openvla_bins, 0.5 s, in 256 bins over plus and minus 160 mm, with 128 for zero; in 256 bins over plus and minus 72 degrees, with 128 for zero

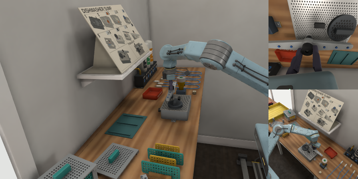R 207 -11 1165, 12 92 37, -9 38 -92, 29. Camera 572, -9 -92 -37

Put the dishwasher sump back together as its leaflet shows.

128 128 128 128 129 128 160
